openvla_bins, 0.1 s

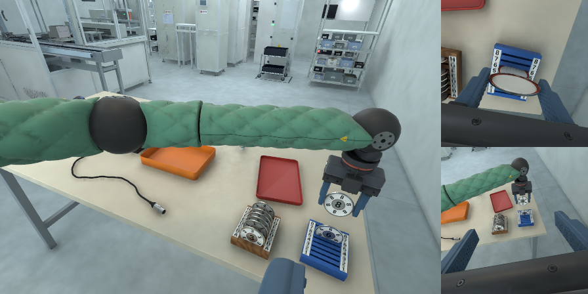R 71 57 37, 40 -7 92, 91 18 -38, 110. L 292 143 544, -3 85 53, 88 28 -38, 67. Camera 1333, 2 -84 -54

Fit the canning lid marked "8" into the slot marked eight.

128 128 128 128 128 128 255 129 129 128 126 128 129 144
